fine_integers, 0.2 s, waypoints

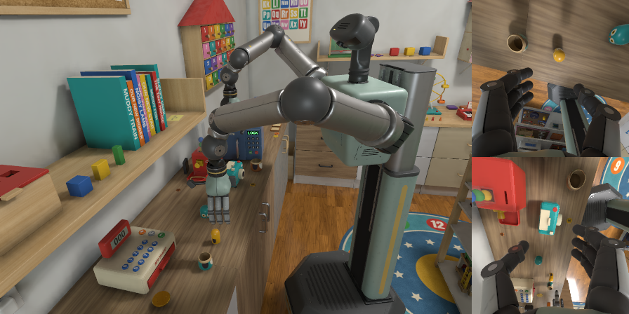R 488 -238 1024, 1 1 -100, -99 17 -1, 71, tips 0 -45 145, 23 44 146, 0 44 146, -23 44 146. L 560 202 903, -1 0 -100, -13 -99 0, 68, tips 0 49 145, 23 -37 147, 0 -37 147, -23 -37 147. Base. Camera 541 959 1464, -5 -90 -43, -100 8 -6
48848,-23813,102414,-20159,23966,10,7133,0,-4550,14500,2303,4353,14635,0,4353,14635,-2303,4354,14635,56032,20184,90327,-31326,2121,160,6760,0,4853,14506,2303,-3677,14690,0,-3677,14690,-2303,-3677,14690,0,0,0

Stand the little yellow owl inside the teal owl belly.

48849,-23799,102410,-20165,23975,29,7212,0,-4635,14511,2303,4438,14634,0,4438,14634,-2303,4439,14634,58220,19576,86884,-31311,2536,37,5526,0,3853,14506,2303,-3277,14690,0,-3277,14690,-2303,-3277,14690,5,11,0
